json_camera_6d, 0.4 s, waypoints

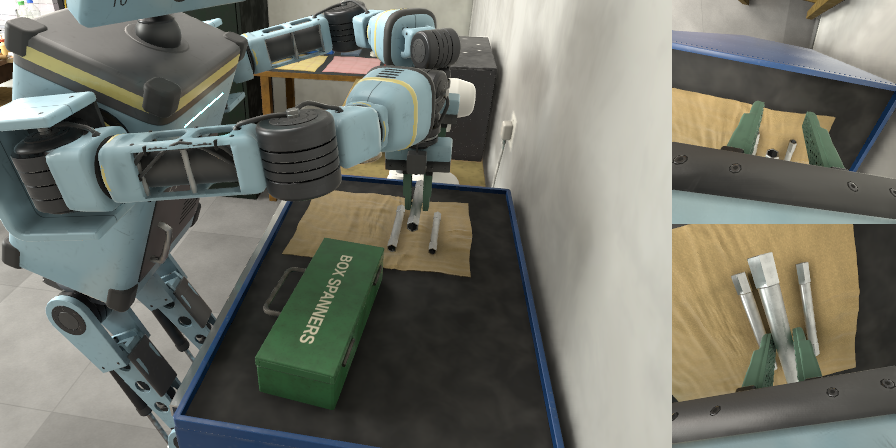R 149 -39 960, 5 86 51, 97 7 -22, 21. L 183 -148 1075, 0 84 54, 97 12 -19, 44. Base. Camera 545, 0 -85 -53
{"right": {"position": [0.149, -0.039, 0.960], "rotation": [0.226, -0.504, 0.834, 0.973, 0.072, -0.220], "gripper": 0.021}, "left": {"position": [0.183, -0.148, 1.075], "rotation": [0.222, -0.525, 0.822, 0.975, 0.118, -0.189], "gripper": 0.044}, "base": [0.000, 0.000, 0.000]}

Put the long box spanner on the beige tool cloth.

{"right": {"position": [0.149, -0.030, 0.965], "rotation": [0.224, -0.505, 0.834, 0.973, 0.071, -0.219], "gripper": 0.000}, "left": {"position": [0.183, -0.147, 1.075], "rotation": [0.223, -0.525, 0.821, 0.975, 0.117, -0.189], "gripper": 0.044}, "base": [-0.001, 0.000, 0.000]}
